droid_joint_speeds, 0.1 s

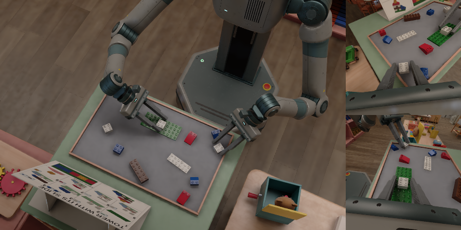R joints 33 31 -22 97 -93 86 -55, 600 -127 816, 1 80 -60, 100 -1 0, 46. L joints 18 24 -22 129 -149 85 8, 590 125 813, 61 -40 -68, -55 -84 0, 45. Torso joints 639. Base. Camera 1205 196 2365, -39 -17 -91, -43 90 1

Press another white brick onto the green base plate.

[0.00, 0.00, 0.00, 0.00, 0.00, 0.00, 0.00, 0.64, 0.00, 0.00, 0.00, 0.00, 0.00, 0.00, 0.00, 1.00, 0.000, 0.000, 0.000, 0.00]
